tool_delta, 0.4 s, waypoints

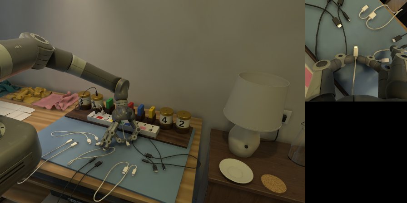R -106 593 735, 16 85 -51, -90 -8 -43, 5, tips 0 -16 158, 30 103 172, 0 12 160, -30 115 165. Base. Camera 627, 2 45 89, 100 -4 0

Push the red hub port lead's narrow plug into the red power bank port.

R516502474501500501495t500505497i500491504m500492496r500488508 B500500500
